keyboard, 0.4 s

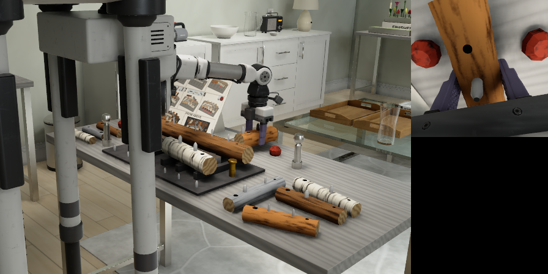R 183 528 1660, -1 100 0, 64 1 -77, 51. Base. Camera 565, 1 30 95, 100 -2 0

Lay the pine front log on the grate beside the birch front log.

> a34 r74 s17 e11 x10
